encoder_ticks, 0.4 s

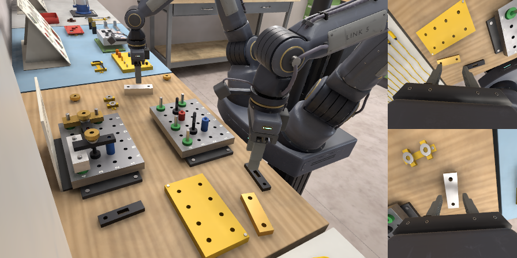R joints -10 26 -38 101 -3 50 -7, 427 -369 70, -1 0 -100, -26 -97 0, 50. L joints 31 8 33 107 -26 70 -22, 389 279 173, 0 0 -100, -56 -83 0, 50. Torso joints 529. Base. Camera 733 600 540, -42 -70 -57, -88 46 8
1930,2341,1614,3197,2008,2621,1973,50,2395,2139,2421,3260,1747,2839,1796,50,529,0,0,2048

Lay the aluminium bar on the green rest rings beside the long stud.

1935,2347,1617,3205,2012,2602,1971,50,2395,2139,2421,3261,1747,2839,1796,50,529,0,0,2048
